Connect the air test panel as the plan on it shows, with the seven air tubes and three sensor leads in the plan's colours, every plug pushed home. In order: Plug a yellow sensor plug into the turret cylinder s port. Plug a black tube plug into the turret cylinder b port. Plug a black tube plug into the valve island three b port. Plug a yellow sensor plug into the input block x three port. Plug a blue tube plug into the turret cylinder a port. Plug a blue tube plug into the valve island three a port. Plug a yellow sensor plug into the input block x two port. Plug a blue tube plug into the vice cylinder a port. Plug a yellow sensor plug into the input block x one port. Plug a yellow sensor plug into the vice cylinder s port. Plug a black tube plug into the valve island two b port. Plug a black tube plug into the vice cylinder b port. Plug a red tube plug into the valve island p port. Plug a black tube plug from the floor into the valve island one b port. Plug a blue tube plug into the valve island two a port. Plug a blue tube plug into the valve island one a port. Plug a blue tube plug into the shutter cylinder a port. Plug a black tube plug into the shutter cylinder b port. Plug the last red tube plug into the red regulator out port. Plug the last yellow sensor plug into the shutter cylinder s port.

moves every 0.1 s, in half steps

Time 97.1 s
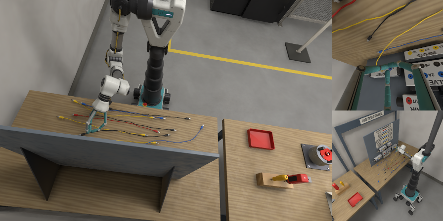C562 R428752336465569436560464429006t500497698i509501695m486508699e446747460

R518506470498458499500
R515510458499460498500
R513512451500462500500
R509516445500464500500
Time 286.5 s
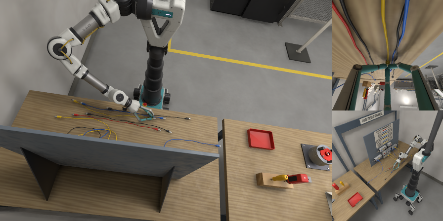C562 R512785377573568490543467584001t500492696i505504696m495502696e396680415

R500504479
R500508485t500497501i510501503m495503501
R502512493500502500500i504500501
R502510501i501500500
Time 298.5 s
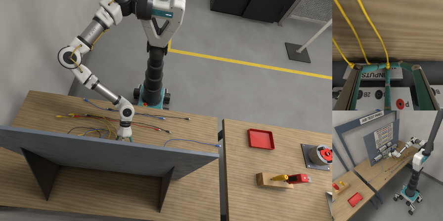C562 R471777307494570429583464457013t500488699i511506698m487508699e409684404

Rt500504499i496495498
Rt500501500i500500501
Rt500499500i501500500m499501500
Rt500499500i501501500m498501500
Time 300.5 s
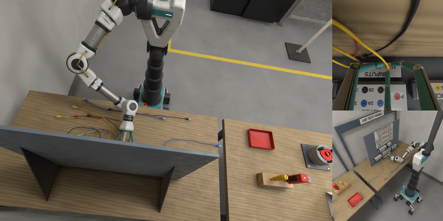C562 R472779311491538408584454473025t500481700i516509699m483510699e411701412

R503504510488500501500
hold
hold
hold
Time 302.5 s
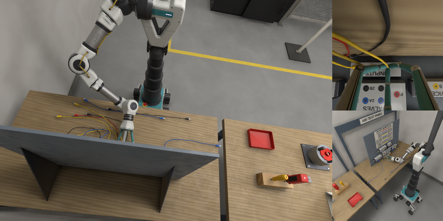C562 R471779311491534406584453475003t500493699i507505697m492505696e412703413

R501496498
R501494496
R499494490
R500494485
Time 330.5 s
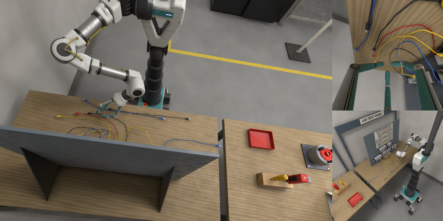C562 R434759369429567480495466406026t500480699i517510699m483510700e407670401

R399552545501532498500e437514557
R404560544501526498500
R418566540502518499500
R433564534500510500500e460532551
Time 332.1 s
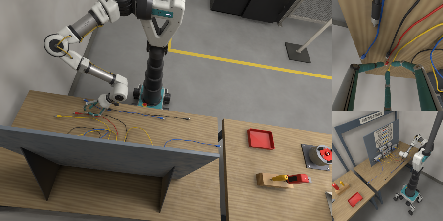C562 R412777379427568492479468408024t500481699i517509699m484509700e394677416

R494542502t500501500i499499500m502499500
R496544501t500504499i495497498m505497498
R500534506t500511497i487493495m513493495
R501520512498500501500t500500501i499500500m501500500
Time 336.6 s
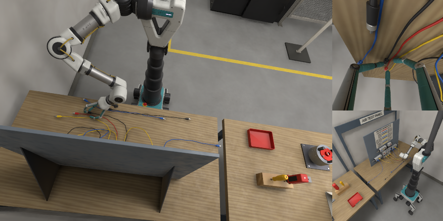C562 R410783379427568490481467408035t500481699i532512703m484509699e395681416

R508476506500510500500i506506501e499488496
R509482508500512500500i494500500
R509488508500510500500i481494497
R506492507i481492496
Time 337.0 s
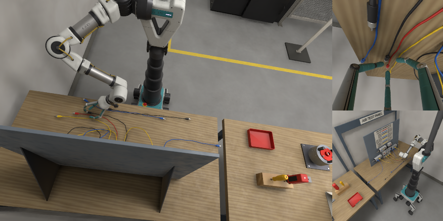C562 R411780380427568495476467409035t500481699i530516703m484510699e395679415

R504494505500504500500i487494497
R503496503i494497499
hold
hold
hold
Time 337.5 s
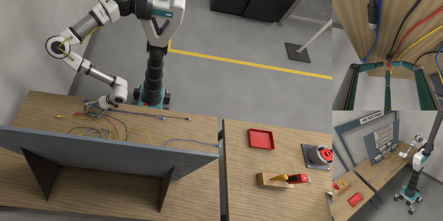C562 R411780380427568496474467409025t500481699i516509700m484510699e395679415

hold
R501502502501494502500i498499499m501499500
R501510502501488502500t500506498i491495497m508495497
R501520504500484500500t500501500i498499500m501499500
R501526504500486500500t500503499i496498499m504497499
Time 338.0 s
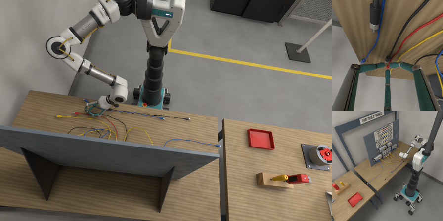C562 R411782380427568492479467408015t500484698i511506698m489507698e395680416

R501522504t500509497i489494496m511494496
R501514504t500500501i503502501m498501501
R502506506
R502502508
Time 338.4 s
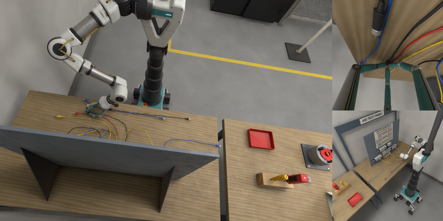C562 R411785380427568490483467407010t500487698i510506698m491505698e395682416

R504502513500502500500
R504502515500504500500
R504506513
R502510506
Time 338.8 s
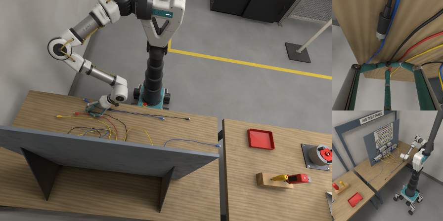C562 R411786383427568491481468407020t500484699i514509700m486508699e395683416

R502508501
R502504501
R502504501
hold
Rt500498501i502499501
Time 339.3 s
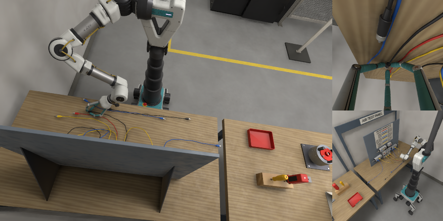C562 R411787383427568491481467407018t500485699i513509699m486508699e396683416

Ri503499501
Rt500497501
Ri503498501
Ri504498501
Rt500497501
Rt500496501
Ri505498501
Rt500514497i483489493
hold
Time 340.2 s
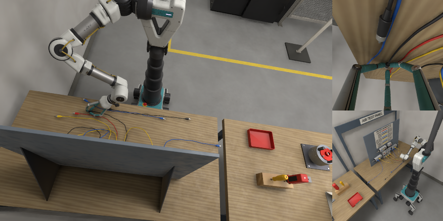C562 R411787383427568491481468407013t500488699i509508698m486508699e396684416

Rt500511498i487492494
Rt500507499i493487496
Ri498486497
Ri499487498
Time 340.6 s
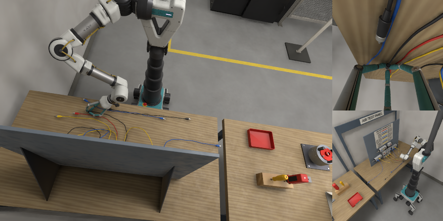C562 R411787383427568491481467407012t500489700i506509697m486508699e396684416

hold
hold
hold
hold
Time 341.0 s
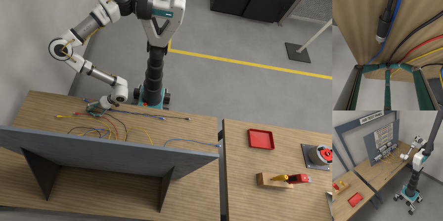C562 R411787383427568491481467407013t500489700i509508698m486508699e396684416

hold
R501498502
R501492502
R504476501500502500500e494484500
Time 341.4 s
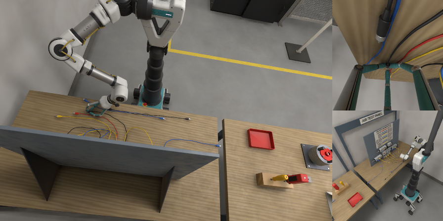C562 R411787383427568491481468407013t500488700i509507698m486508699e396683416

R510454499498506501500e493474496
R529424494498512499500e499468488
R545402489496520499500e507466479
R558386486496524499500m501500500e513460471
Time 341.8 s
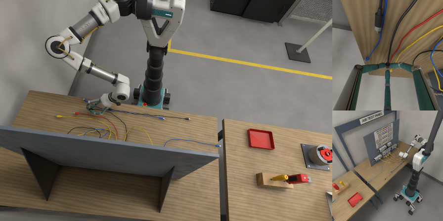C562 R416774382427569495473466410013t500488700i509507698m486508699e395679415

R562378484496526501500e526438453
R564376484496522501500e537404440
R564374484498516501500e548380434
R562374484499510502500
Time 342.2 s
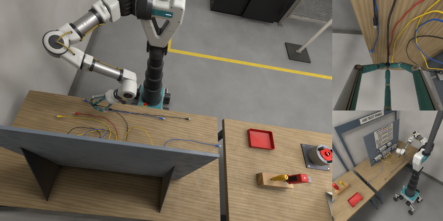C562 R425756379427569502464464414013t500488700i509507698m487508699e401665405

R561374487
R557374488500500500500
R557374488500496500500e574310468
R557374488500494500500e588288475
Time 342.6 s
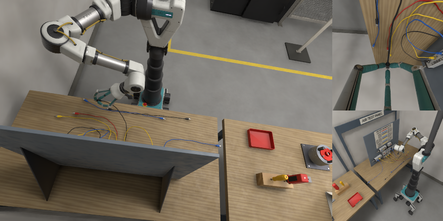C562 R436733376428569501464464414013t500488700i509507698m487508699e407649400

R556366486501494502500e594288488
R557360488501494502500e579324513
R554370491501490502500e566356527
R547370491501486504500e558374536
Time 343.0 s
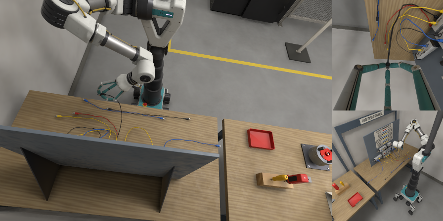C562 R445710373427568497469463412013t500488700i509507698m487508699e423615399

R545370491500484506500e557378546
R542368494500480506500e546394553
R538368495500478508500e545394564
R534366496498474509500e539400572
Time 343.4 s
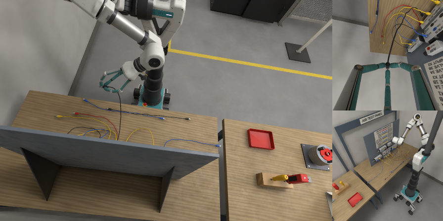C562 R452687371425565488482462409013t500488700i509507698m487508699e432595408

R534368496497472511500e542400582
R545372496497468511500e542410584
R558378492497464511500e537430571
R580396488498460509500e533452551
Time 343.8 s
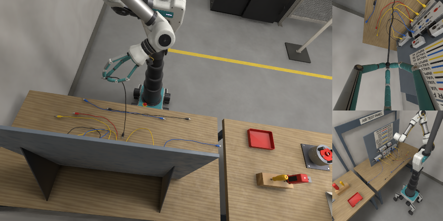C562 R460665369425560472502460408013t500488700i509507698m487508699e440579422

R596416481498456507500
R612444477497456505500
R622468476499458504500
R630486474499458502500
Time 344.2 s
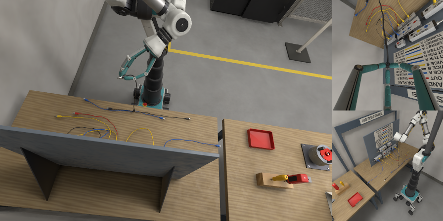C562 R479656364433558453527460413013t500488700i510507698m487508699e447575424

R632496473500460500500e557504480
R630498473500460500500e552506479
R630498473499460498500e550508479
R630500473499458498500e547512476
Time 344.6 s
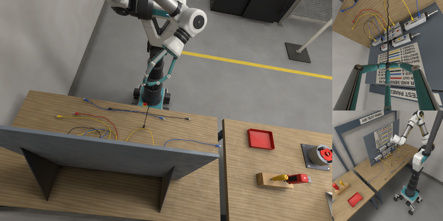C562 R502656357446558439547460421013t500488700i510507698m487508699e458576421

R629502472499458498500e545514477
R629500472500458500500e545516477
R627500472500460500500e543518477
R629500472500460500500e540524472
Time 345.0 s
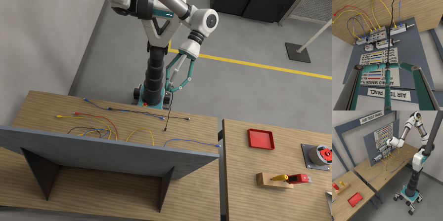C562 R525656351463558428564460434013t500488700i510507698m487508699e467579417

R629500472499460498500e533534463
R627500470499458498500e531536462
R626502468499458498500e532534466
R621514466500460500500e537534469
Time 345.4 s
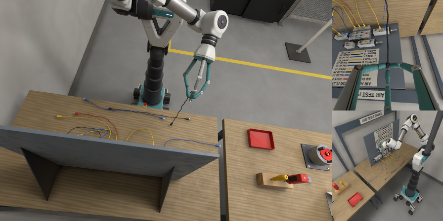C562 R548657345481559421578460451013t500488700i510507698m487508699e474584411

R610530462502464499500e534540465
R566562462504476499500e520544461
R515590465504490499500e505546459
R463604473504506499500e489542462
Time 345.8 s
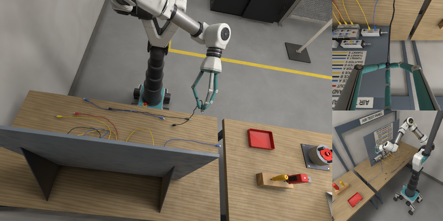C562 R559666339491561421583461460013t500488700i510507698m487508699e479591405

R439600482504514499500e482538466
R450566491503512497500e483524478
R472534497
R492508502
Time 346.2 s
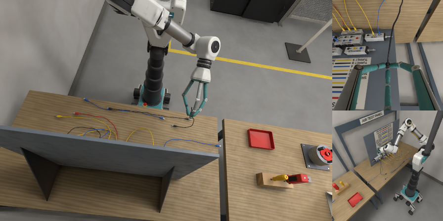C562 R550680336487562423580461454013t500488700i510507698m487508699e477596401

hold
hold
hold
hold
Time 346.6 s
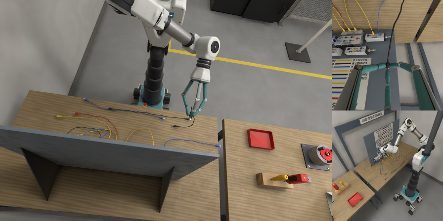C562 R550680336487562423580461454013t500488700i510507698m487508699e477596401

hold
R474532497502508499500
R443566491504516501500
R421592487504522501500
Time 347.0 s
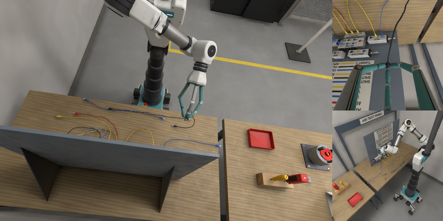C562 R544687335482563425577461449013t500488700i510507698m487508699e476598399

R415596487504524499500e479540471
R412596490504522499500e475542472
R410594490506520498500e467542472
R404592492506516498500e457542473
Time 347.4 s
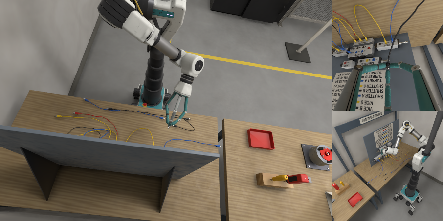C562 R528704333474566429570462439013t500488700i510507698m487508699e472605394

R400588491504514499500e447540475
R395582495e438536480
R391576498502504499500e422540483
R388570501502500499500e388562480
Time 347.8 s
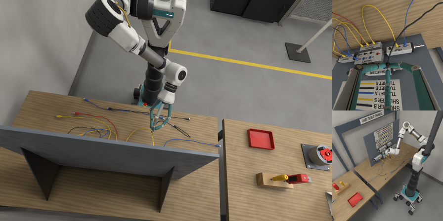C562 R509718332471567432566463435013t500488700i510507698m487508699e461611390

R384566502502496499500e353594481
R380564501502494501500e331618492
R378562502502492501500e327626512
R378560503500492500500e324632533
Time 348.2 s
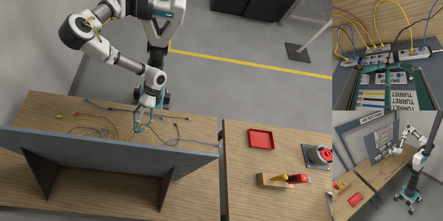C562 R491728332473568432568464437013t500488700i510507698m487508699e435629389

R379560505500492500500e329630555
R380560503500492500500e340630575
R382562500501490502500
R392564487498484501500e369618604
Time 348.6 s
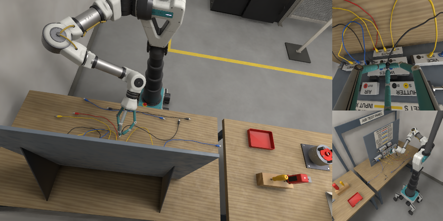C562 R468741332477569431572464440013t500488700i510507698m487508699e407650399

R406564475498478501500e389610606
R431564461498472501500e417588590
R456556448498468501500
R486546444498468501500
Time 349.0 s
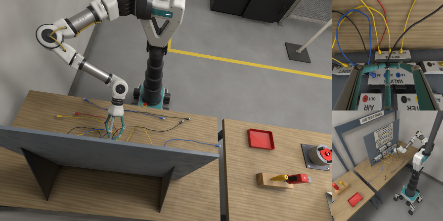C562 R457751326487569428579464451013t500488700i510507698m487508699e393665414

R501538446500470500500e487518518
R509526458499476498500e495526512
R508516471499482498500e492524515
R506508484e494516510
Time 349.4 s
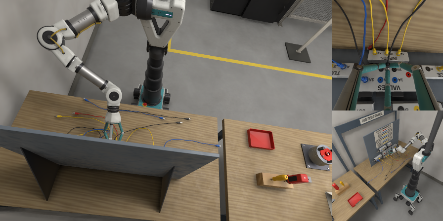C562 R458757317498569427586464464013t500488700i510507698m487508699e392668416

R504502493
hold
hold
hold
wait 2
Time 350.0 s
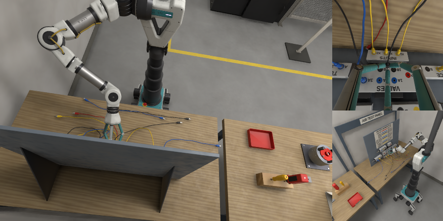C562 R459757316499568427586463465013t500488700i510507698m487508699e392669416

R486500494500502500500
R473500485500506500500
R464500477500508500500
R470500475500508500500
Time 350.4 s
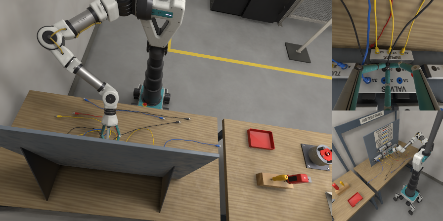C562 R454757313497569427585463462013t500488700i510507698m487508699e391669416

R481500476
R492498479
R499496484
R501494487
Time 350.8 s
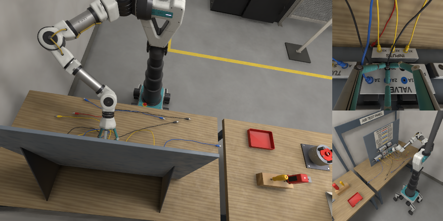C562 R452758310496569427584463461013t500488700i510507698m487508699e392669415

R501494489
R501494489
hold
hold
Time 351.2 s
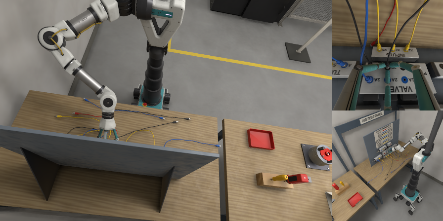C562 R452757309496569428584464461014t500487700i511505698m487508699e392669415

R502496493
hold
R503496495
hold
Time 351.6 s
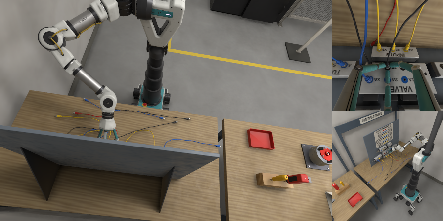C562 R452757309496569428584464461014t500487700i511505698m487508699e392669415

hold
hold
Rt500493499i505505501m497501500
Rt500491499i507506502m496502500
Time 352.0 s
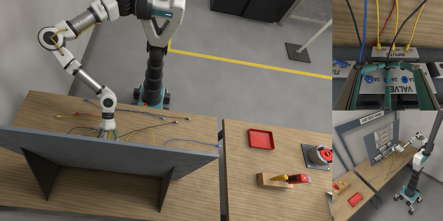C562 R452757308496569428584464461016t500486700i512505698m486508699e393669415

Rt500491499i507507502
Rt500498500i503502501
R502498501498500501500i500499499m496503501
R504500505492500500500t500502500i499498499m495503501
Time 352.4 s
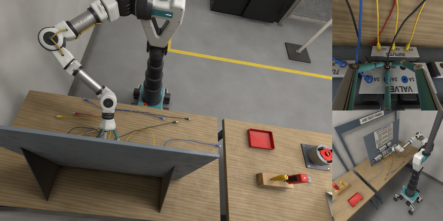C562 R452757308496568427584463461025t500479699i518510699m486508698e393669415

R503506510484502501500m494504502e494526514
R502510514473502501500t500501500
R501514518466502504500m496503502
R502516520461502503500
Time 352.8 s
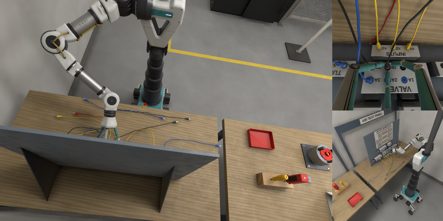C562 R452759309494556417584459466028t500481699i517510699m480512701e392675417

R502516522459504503500m502499499
R502518522457504504500
R505516519459502503500e515558515
R505514517466502504500m501499500
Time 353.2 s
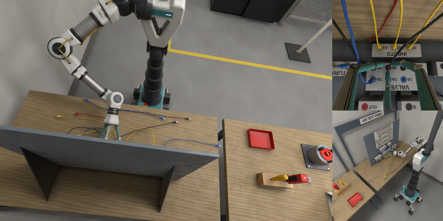C562 R451760312491538408585454473027t500481699i517510699m482510699e393687421

R504508513473500501500
R505508511482500501500
R502504508488500501500
hold
